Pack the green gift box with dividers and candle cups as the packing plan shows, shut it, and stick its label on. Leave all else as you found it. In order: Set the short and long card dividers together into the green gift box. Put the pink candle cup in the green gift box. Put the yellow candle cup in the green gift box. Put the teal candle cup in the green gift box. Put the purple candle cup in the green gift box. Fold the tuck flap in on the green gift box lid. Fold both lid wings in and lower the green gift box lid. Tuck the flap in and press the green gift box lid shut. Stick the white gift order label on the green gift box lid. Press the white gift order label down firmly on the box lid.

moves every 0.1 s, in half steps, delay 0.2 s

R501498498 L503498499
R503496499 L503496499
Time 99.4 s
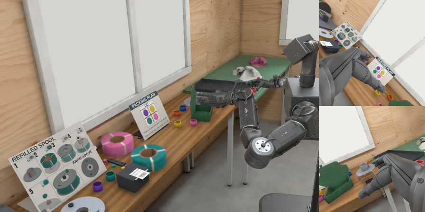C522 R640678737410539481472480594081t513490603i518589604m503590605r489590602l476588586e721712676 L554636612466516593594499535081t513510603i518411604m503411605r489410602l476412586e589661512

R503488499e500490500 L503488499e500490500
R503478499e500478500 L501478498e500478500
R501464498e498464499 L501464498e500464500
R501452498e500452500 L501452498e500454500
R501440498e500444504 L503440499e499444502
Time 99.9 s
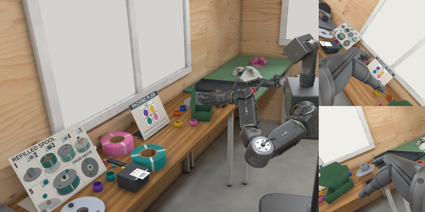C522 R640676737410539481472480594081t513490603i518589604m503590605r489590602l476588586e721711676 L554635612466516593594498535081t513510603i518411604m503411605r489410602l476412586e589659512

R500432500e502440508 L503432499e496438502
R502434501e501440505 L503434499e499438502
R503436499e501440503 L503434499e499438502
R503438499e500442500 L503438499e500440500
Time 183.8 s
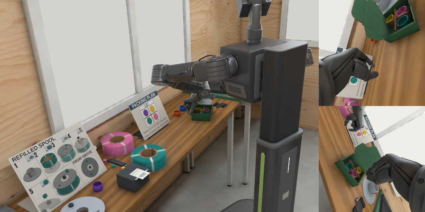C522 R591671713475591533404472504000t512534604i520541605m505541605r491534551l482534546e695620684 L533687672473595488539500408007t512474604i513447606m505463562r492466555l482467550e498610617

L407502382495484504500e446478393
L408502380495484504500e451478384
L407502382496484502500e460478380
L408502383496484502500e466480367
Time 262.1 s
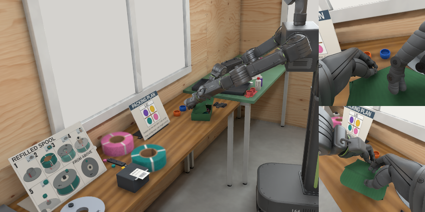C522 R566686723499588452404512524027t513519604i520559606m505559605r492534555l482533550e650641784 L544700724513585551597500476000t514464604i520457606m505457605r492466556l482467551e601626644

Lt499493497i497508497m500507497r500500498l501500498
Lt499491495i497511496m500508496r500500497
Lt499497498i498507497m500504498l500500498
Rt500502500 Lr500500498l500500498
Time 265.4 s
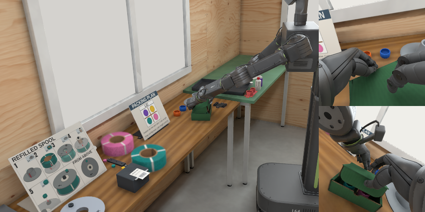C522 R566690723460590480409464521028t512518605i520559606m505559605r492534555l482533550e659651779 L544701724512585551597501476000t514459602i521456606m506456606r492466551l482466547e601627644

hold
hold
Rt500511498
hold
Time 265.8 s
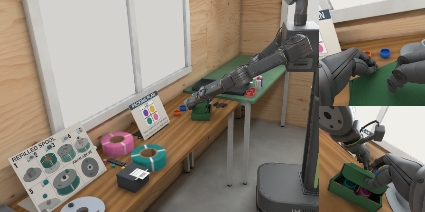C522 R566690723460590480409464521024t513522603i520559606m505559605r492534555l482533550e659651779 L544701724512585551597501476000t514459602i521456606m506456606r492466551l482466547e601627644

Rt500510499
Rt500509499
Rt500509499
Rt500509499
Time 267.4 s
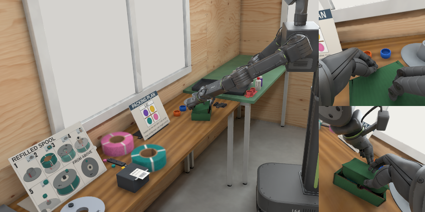C522 R567696723466591475407470520028t513519605i520559606m505559605r492534555l482533550e659651780 L544701724511585552598501479000t514460603i521456606m506456606r492466551l482466547e602629643

L506510501498500499500
hold
Rt498507499
Rt498506499m500499501
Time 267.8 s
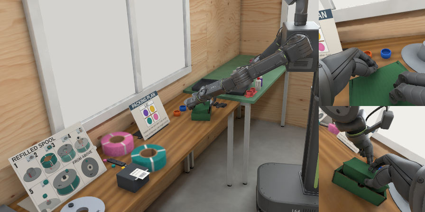C522 R568697723461590479409464519025t514521604i520559606m505560605r492534555l482533550e661653779 L544701724510585552598501479000t514460603i521456606m506456606r492466551l482466547e602629644

Rt498505499i500502500m500500501
R497508501502502501500t497498500i500507500m500507501
R500508500504502500500t497494500i500508500m500510500
R503506499507502500500t497493500m500509500
R506504497509502501500t498494500m500503500
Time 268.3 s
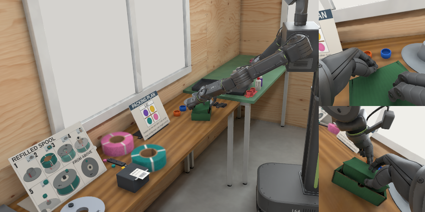C522 R568697723460590480409464519031t513519604i520563606m505564606r492534555l482533550e661653778 L544701724510585552598501479000t514460603i521456606m506456606r492466551l482466547e602629644

R509502496509504501500t498496500m500499500 L507510500
R512502495509504501500t499497500
R512500495507504500500t501498501
R512500495508504498500
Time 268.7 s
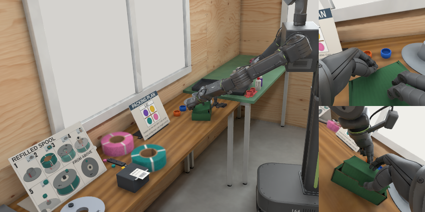C522 R569698723460590485409463519043t511512604i520567606m505569606r492534555l482533550e661654777 L544701724511585552598501479000t514460603i521456606m505458605r492466551l482466547e602629643

R511500497508502498500t502500500
R509500496510502499500
R509502496509502501500
R509502496507504500500m500499499
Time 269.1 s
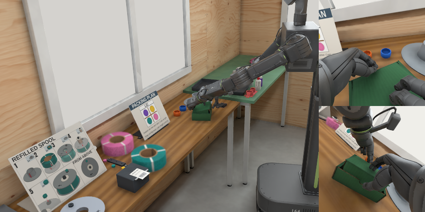C522 R570698722461591489409463519044t512511605i520567606m505569606r492534555l482533550e661655776 L544701724511585552598500479000t514460603i521456606m505458605r492466551l482466547e602629643

Rm500498499
R505500499503502499500m500497499
hold
Rm500496500
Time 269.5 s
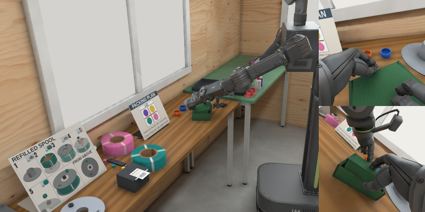C522 R571698722461592493409462519045t513511604i520567606m506570605r492534555l482533550e661655775 L544701724511585552598500479000t514461603i521456606m505458605r492466551l482466547e602629643

hold
Rm499495500
hold
R503504499501500498500
R506508501500500496500m500494499
R509512501500498493500 L507508500
R509514501498498492500
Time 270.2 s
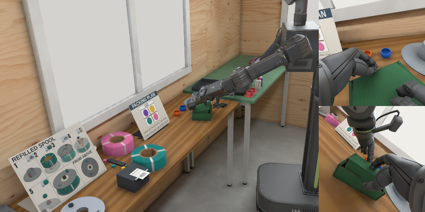C522 R572698722461592494409462519045t513511604i520567606m505570606r492534555l482533550e661655775 L544701724511585552598500479000t514461603i521456606m505458605r492466551l482466547e602629643

R507514500498500492500m500494499 L510508499
R505514499498500492500m499494499 L510506499500498500500
R504516500m499494499
R503516499499500495500
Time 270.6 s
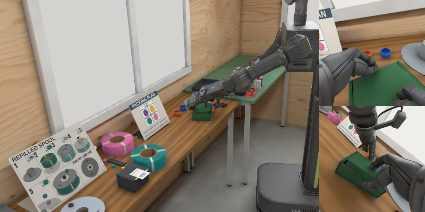C522 R573700722464593493408466519044t513511604i520567606m506568605r492534555l482533550e662655775 L545701724511585552598501479000t514461603i521456606m505458605r492466551l482466547e602629643

R503518499 L507506500
R503516499 L507506500
R503516499
Rm500496500 L507506500
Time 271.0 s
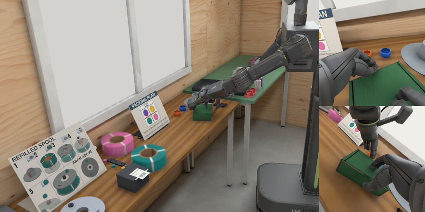C522 R573703722467594493407468519043t513511604i520567606m505567605r492534555l482533550e661656775 L545701724510585552598501480000t514461603i521457606m505458605r492466551l482466547e603630642

R502510501
hold
Rm500497501
hold
Rm500498501
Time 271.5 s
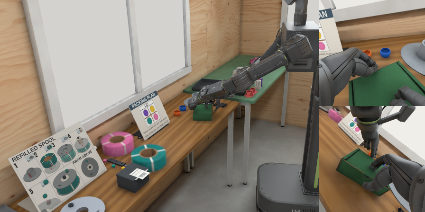C522 R573703722466594493407468519043t513511604i520567606m505566604r492534555l482533550e662656774 L545701724510585552598501480000t514461603i521457606m505458605r492466551l482466547e603631642

R502504501t500503500i500496500m500496501 L505502499i498506498
R503488499t500505500i500495500e492490507 L505486499t499502500i499502499m500500499r500500501l500500501e494486494
R505468503501498498500i500495500 L508466491498500499500t499510501i499494500m500492500r500500502l500501502
R513442517503494499500t500504500i500494500m500496501 L511444465497500505500t499514502i500491500m500488501l501501502
R527422534507490500500t500504500i500494500m500495500 L516430436494500510500i500490500m500489501r500500502l501501502
R546420556511482502500t500504500i500494500m500495500 L524428406493500517500i499494500r500500502
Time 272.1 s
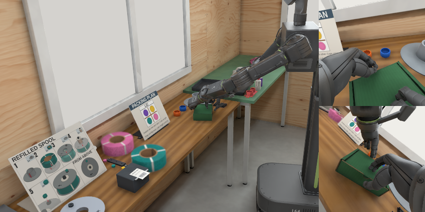C522 R573702722467594493407469519035t513515604i520563606m505563605r492534555l482533550e661655775 L546700723510585551598500480000t514464603i521456605m505457604r492466552l482467548e602629640

R560426576515476502500t500504500i500494500m500495500e539444605 L527432389491500520500t500503500i499497500l500500501
R568432590519472504500t499504500i500494500m500495500e551432615 L529440378490500522500
R573436597520470502500t499504500i500494500m500495500 L529450374490502522500
R576442601521468503500t500504500i500494500m500495500 L529460369489502524500e547470382
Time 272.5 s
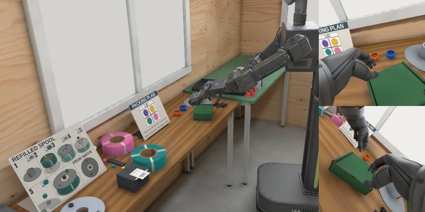C522 R579691729467594495406467510024t513519604i520555606m505557605r492534555l482533550e665649787 L548689711504587548598507480017t513475605i520446605m505446605r492466555l482468550e603626623

R577446602521468503500t500504500i500494500m500495500 L531468366489502524500e556470387
R579452603521468503500t500505500i500493500m500495500 L532476364489502524500e565472392
R581458604521468503500t500505500i500494499m500495500 L533484362489502524500e572474399
R582464607521466503500t500505500m500495500 L530490363489500524500
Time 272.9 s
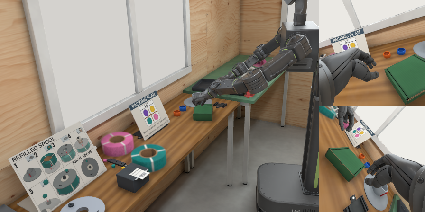C522 R590681745466594500406466490013t513524605i520548606m505551605r492534555l482533550e676637805 L552682691492590543596518479018t513476605i520446605m505446605r492466555l482468550e610621604

R581470609521466503500t500505500m500495500 L531494361489500524500
R582474610521466503500t500505500m500495500 L530496363489500524500
R582478610521466503500t500505500 L531498361487502523500
R580482606521468503500t500505500 L532502364487502523500
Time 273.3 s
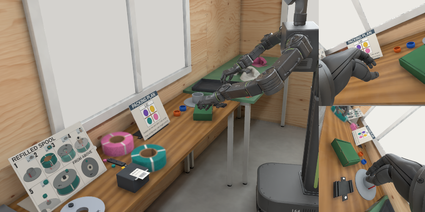C522 R603675762464593504411467470001t513530605i520542605m505545606r492534555l482533550e692620817 L556680669480590538593529478018t513476605i520446605m505446605r492466555l482468550e622617588

R575486598520470502500t500503499i500499500m500498499 L532504364486502524500
R561488582517476503500t501509496i499495498m499495497r500500499l500500499 L532504364488500525500
R548492560512482503500t501508497i499496499m500496498r500500497l501500498 L530504363488500525500
R530496536t500504499i499498499m500498499 L530506363489502524500
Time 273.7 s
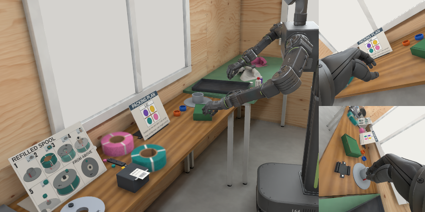C522 R615672778461592508418470451000t513534605i520542605m505542606r492534555l482533550e708604820 L560680647469589532588540475018t513476605i520446605m505446605r492466555l482468550e635613577

R517500519503494499500r500500498l500500498 L529506365489502524500
Rr500500498l500500498 L530508372489504524500
R503500502r500501498 L528508383490502522500
Rl500501499 L526506402492502518500
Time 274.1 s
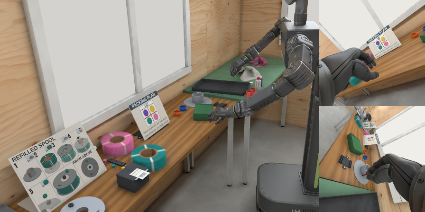C522 R621671786459591510423472443000t513534604i520541605m505541605r492534553l482533548e713597820 L564681624457586526582549472018t513476605i520446605m505446605r492466555l482468550e644605571

L520504426493502512500
L513502454
hold
L503500490499500502500
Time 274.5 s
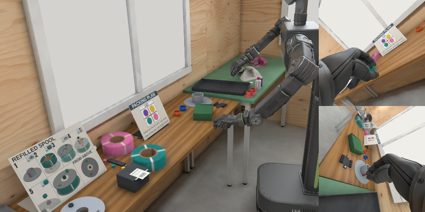C522 R621671786460591510423472443000t513535604i520542605m505541605r492535551l482534546e713597820 L567682607448582522576557469018t513476605i520446605m505446605r492466555l482468550e647601570

hold
hold
hold
hold
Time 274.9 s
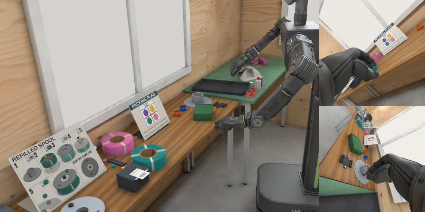C522 R621671786460591510423472443000t513535604i520542605m505541605r492535551l482534546e713597820 L567682604447582522576557468018t513476605i520446605m505446605r492466555l482468550e648600569

B501505499
B504512498
B507521496
B509529494
B511537492
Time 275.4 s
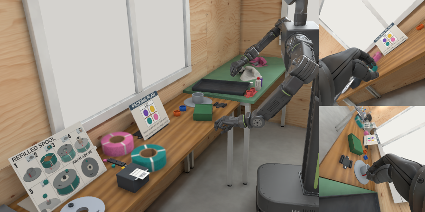C522 R621671785460591510423472443000t513535604i520542605m505541605r492535551l482534546e713597818 L566682603447582521575557468018t513476605i520446605m505446605r492466555l482468550e646600568

B513543491
B516549490
B518555489
B519559488
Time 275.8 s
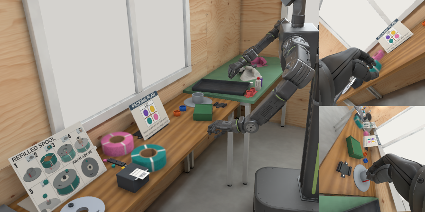C522 R614671773460591511422472445000t513535604i520542605m505541605r492535551l482534546e707597804 L556682593448582523575557466018t513476605i520446605m505446605r492466555l482468550e635600555

L499502497 B519563487
B520565487
B521567486
B522567486
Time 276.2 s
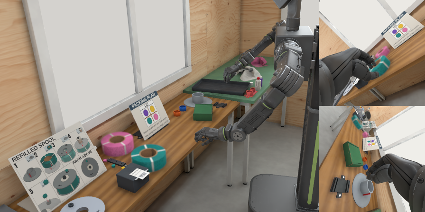C522 R603671754460591512420472447000t513535604i520542605m505541605r492535551l482534546e697597781 L538682576448582525573557463018t513476605i520446605m505446605r492466555l482468550e616600536

B522567486
B521565487
B520562487
B518558488
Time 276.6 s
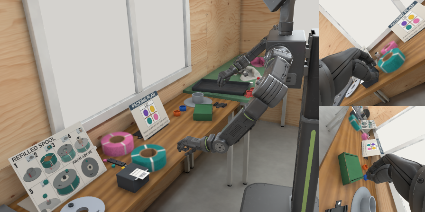C522 R589671732461591514417472451000t513535604i520542605m505541605r492535551l482534546e684597756 L517682557450582527572557460018t513476605i520446605m505446605r492466555l482468550e593600514

B517554489
B515549490
B513542491
B511535493
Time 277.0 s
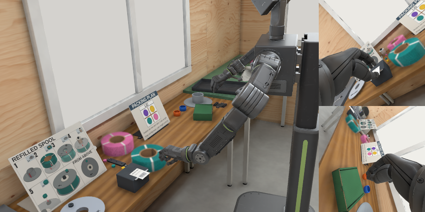C522 R576671713462591515416472454000t513535604i520542605m505541605r492535551l482534546e672597734 L498682541451582529570557458018t513476605i520446605m505446605r492466555l482468550e572600495

B509528495
B506520496
B503512497
hold
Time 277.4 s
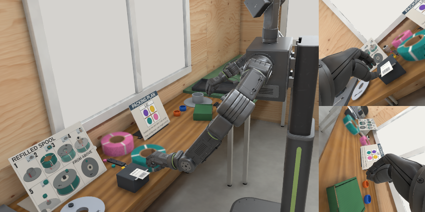C522 R567671702462591516415472456000t513535604i520542605m505541605r492535551l482534546e664597720 L485682531451582530569557456018t513476605i520446605m505446605r492466555l482468550e559600484

hold
hold
hold
hold
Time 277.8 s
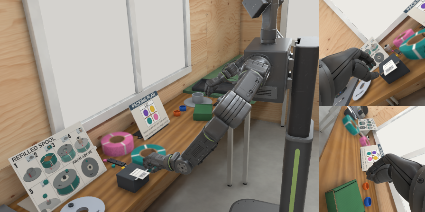C522 R566671700462591516415472456000t513535604i520542605m505541605r492535551l482534546e663597718 L483682530451582530569557456018t513476605i520446605m505446605r492466555l482468550e557600482

hold
hold
hold
hold
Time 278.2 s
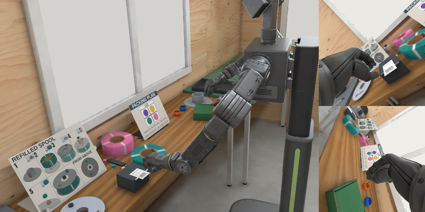C522 R566671700462591516415472456000t513535604i520542605m505541605r492535551l482534546e663597718 L483682530451582530569557456018t513476605i520446605m505446605r492466555l482468550e556600482

L502498501
L503498502 B500502500
L506498506 B500503500
L507500508 B501505500
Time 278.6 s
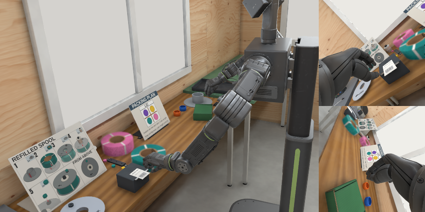C522 R566671700462591516415472456000t513535604i520542605m505541605r492535551l482534546e663597718 L483682530451582530569557456018t513476605i520446605m505446605r492466555l482468550e556600482

L509500512 B501506500
L510500515 B501508500
L512500519 B501509500
L516498521 B501510500
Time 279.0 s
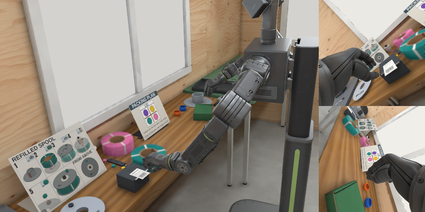C522 R565671699462591516415472456000t513535604i520542605m505541605r492535551l482534546e662597716 L483682530451582530569557456018t513476605i520446605m505446605r492466555l482468550e555600480

L517498523 B501511500
L517498526 B501512500
L520500530 B501513500
L520500533 B502514500
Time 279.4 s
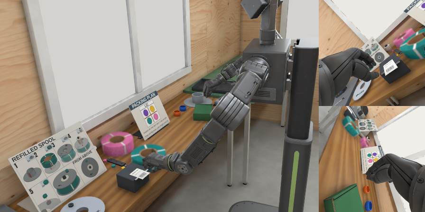C522 R563671695462591516415472456000t513535604i520542605m505541605r492535551l482534546e660597712 L483682529451582530569557456018t513476605i520446605m505446605r492466555l482468550e553600477

L521500535 B502515500
L521500535 B502515500
L523498536 B502516500
L525498537 B502517500
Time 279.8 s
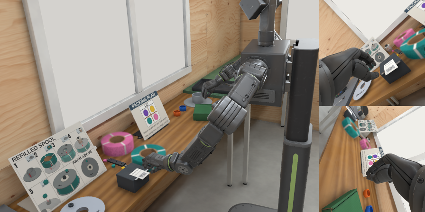C522 R560671690462591516415472456000t513535604i520542605m505541605r492535551l482534546e657597707 L483682529451582530569557456018t513476605i520446605m505446605r492466555l482468550e550601472

L525498537 B501517500
L525500537 B501516500
L525498540 B502516500
L525498540 B502517500
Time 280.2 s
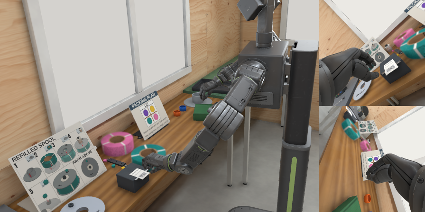C522 R556671683462591516415472456000t513535604i520542605m505541605r492535551l482534546e653597701 L482682528451582530569557456018t513476605i520446605m505446605r492466555l482468550e546602466

L524498539 B502516500
L523500536 B502516500
L523500536 B502515500
L523500536 B502515500
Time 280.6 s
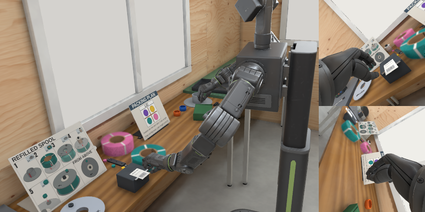C522 R553671677462591516415472456000t513535604i520542605m505541605r492535551l482534546e649597695 L482682529451582530569557456018t513476605i520446605m505446605r492466555l482468550e542604460

L520498533 B501514500
L520498530 B501513500
L519498527 B501511500
L517498526 B501510500
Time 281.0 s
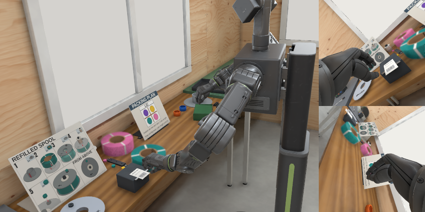C522 R549671672462591516415472456000t513535604i520542605m505541605r492535551l482534546e646597689 L482682529451582530569557456018t513476605i520446605m505446605r492466555l482468550e538607455

L516498525 B501509500
L513498521 B501508500
L512500516 B501507500
L511498513 B501506499
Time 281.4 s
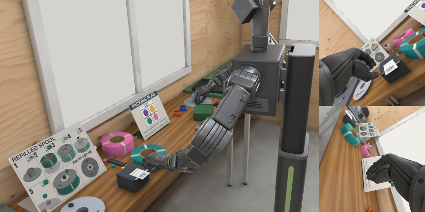C522 R547671668462591516415472456000t513535604i520542605m505541605r492535551l482534546e644597685 L483682529451582530569557456018t513476605i520446605m505446605r492466555l482468550e536609452

L508498509 B501504499
L507498508
B500501501
hold
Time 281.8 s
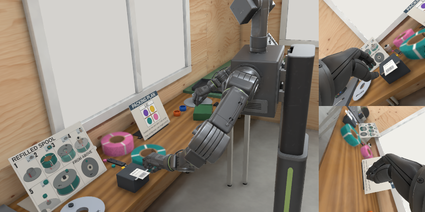C522 R546671666462591516414472456000t513535604i520542605m505541605r492535551l482534546e643597683 L483682529451582530569557456018t513476605i520446605m505446605r492466555l482468550e534611450

hold
L501500498
hold
hold
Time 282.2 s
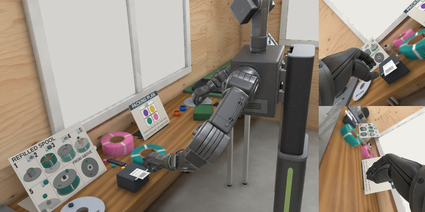C522 R546671665462591516415472456000t513535604i520542605m505541605r492535551l482534546e642597683 L483682530451582530569557456018t513476605i520446605m505446605r492466555l482468550e534611450

L501510503503500506500
L499522509508502514500
L500542516515502522500
L499556522521504531500
L498566527524504535500
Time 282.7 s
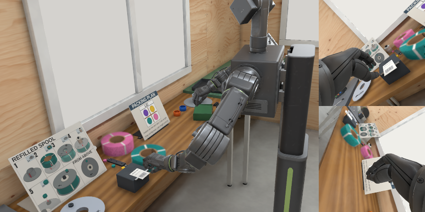C522 R546671665462591516415472456000t513535604i520542605m505541605r492535551l482534546e642597683 L483683530449580531568560457018t513476605i520446605m505446605r492466555l482468550e534613451

L499566530524506535500
L494554531520504530500
L485540530514504520500
L478524526507502511500
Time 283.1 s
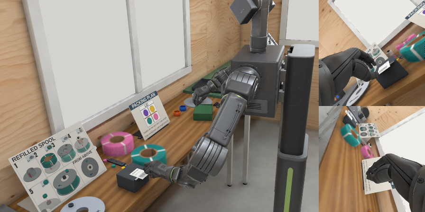C522 R546671665462591516415472456000t513535604i520542605m505541605r492535551l482534546e642597683 L482692534437566541555575463018t513476605i520446605m505446605r492466555l482468550e534628456

L474514522
L480506514
hold
hold
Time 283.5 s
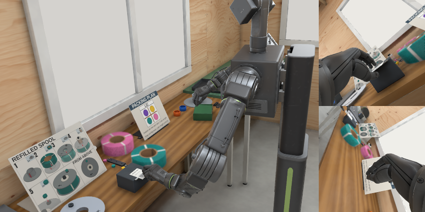C522 R546671666462591516415472456000t513535604i520542605m505541605r492535551l482534546e642597683 L478697539433558546548582467018t513476605i520446605m505446605r492466555l482468550e534637463

hold
L500498500
hold
Lt500496500i500503500m500503500
Lt500494500i500505500m500505500
Lt500494500i500506500m500505500
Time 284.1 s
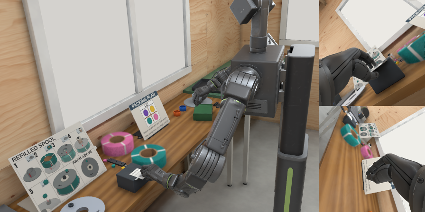C522 R546671666462591516415472456000t513535604i520542605m505541605r492535551l482534546e642597683 L477698540433558546548582467018t513476605i520446605m505446605r492466555l482468550e534638464

Lt500495500i500506500m500505500
Lt500495500i500506500m500505500
Lt500495500i500506500m500505500
Li500501500m500506500
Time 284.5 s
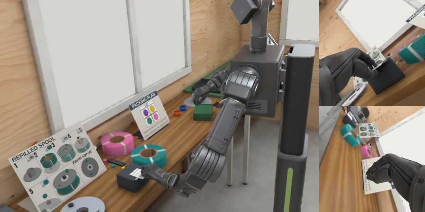C522 R546671665462591516415472456000t513535604i520542605m505541605r492535551l482534546e642597683 L477698540433558546548582467006t513470605i520452606m505451605r492466555l482468550e534638464

Lt500495498i499504498m500502498
Lt500491496i498505497m499503497r500500498l500500498
Li499503498m499503497
Lt501491497i499503498r500500498l501500498
